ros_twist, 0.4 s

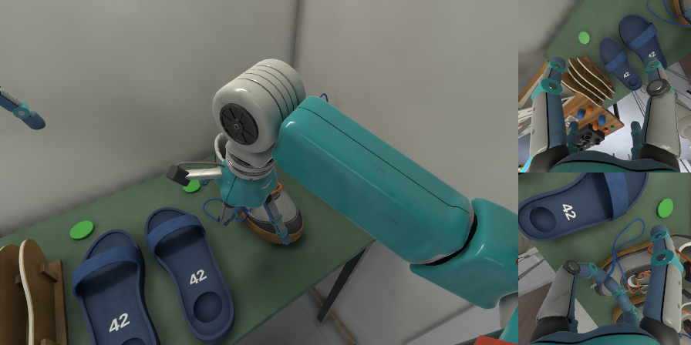R 362 -171 134, 22 2 -97, 34 -94 6, 1, tips 0 -6 110, 80 0 120, 0 8 110, -86 0 117. L 479 88 312, 0 0 -100, 0 -100 0, 126, tips 0 73 123, 73 0 123, 0 -73 123, -73 0 123. Base. Head -36 44. Camera 142 -48 463, 58 -42 -70, -59 -81 0

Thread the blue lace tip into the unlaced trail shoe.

right_twist: {linear: {x: 0.018, y: -0.038, z: -0.001}, angular: {x: -0.18, y: -0.15, z: 1.06}}
right_gripper: {position: 0.000}
right_thumb: {thumb_x: 0.000, thumb_y: 0.000, thumb_z: 0.000}
right_index: {index_x: 0.000, index_y: 0.000, index_z: 0.000}
right_middle: {middle_x: 0.000, middle_y: 0.000, middle_z: 0.000}
right_ring: {ring_x: 0.000, ring_y: 0.000, ring_z: 0.000}
left_twist: {linear: {x: 0.000, y: 0.000, z: 0.000}, angular: {x: 0.00, y: 0.00, z: 0.00}}
left_gripper: {position: 0.126}
left_thumb: {thumb_x: 0.000, thumb_y: 0.000, thumb_z: 0.000}
left_index: {index_x: 0.000, index_y: 0.000, index_z: 0.000}
left_middle: {middle_x: 0.000, middle_y: 0.000, middle_z: 0.000}
left_ring: {ring_x: 0.000, ring_y: 0.000, ring_z: 0.000}
cmd_vel: {linear: {x: 0.000, y: 0.000}, angular: {z: 0.000}}
head: {pan: 0.00, tilt: 0.00}
